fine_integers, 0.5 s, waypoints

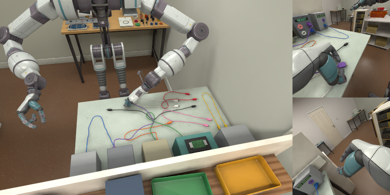R 607 -395 161, 74 51 -44, 57 -82 1, 12, tips 22 35 153, 23 80 155, 8 55 93. L 419 101 -1, -31 -35 -89, -75 66 1, 17, tips 25 -32 133, 26 -84 135, 9 -54 93. Base. Camera 1180 28 943, -63 17 -76, 21 98 4
60696,-39466,16083,-23127,-7298,-14541,1162,2189,3549,15310,2332,8047,15473,835,5455,9323,41920,10106,-119,11147,-24475,2667,1689,2455,-3183,13265,2557,-8422,13467,869,-5402,9287,0,0,0

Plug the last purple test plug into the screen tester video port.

60756,-39448,16073,-23129,-7297,-14537,1168,2179,3482,15381,2327,8098,15483,831,5462,9330,41843,10170,-476,11156,-24460,2636,785,2453,-3675,13277,2643,-7606,13562,870,-5403,9299,-2,0,0
